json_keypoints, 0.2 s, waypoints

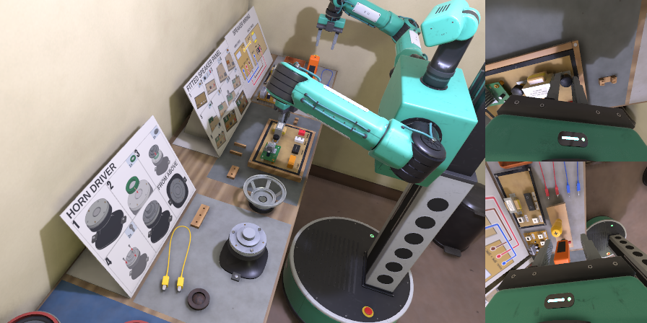R 404 -521 256, -1 0 -100, -100 -2 1, 58. L 477 -156 50, 1 0 -100, -43 -90 0, 23. Base. Camera 371 1124 950, 14 -73 -67, -95 -29 12
{"right": {"points": [404.5, -521.3, 375.5, 442.7, -520.2, 255.3, 364.8, -521.5, 255.8]}, "left": {"points": [475.4, -156.0, 170.3, 467.4, -175.9, 50.3, 485.7, -137.1, 50.3]}, "base": [0.0, 0.0, 0.000]}

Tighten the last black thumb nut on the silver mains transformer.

{"right": {"points": [404.2, -521.5, 375.6, 442.3, -520.4, 255.4, 364.5, -521.7, 255.9]}, "left": {"points": [475.7, -156.9, 170.4, 463.2, -166.7, 50.3, 489.6, -146.9, 50.5]}}
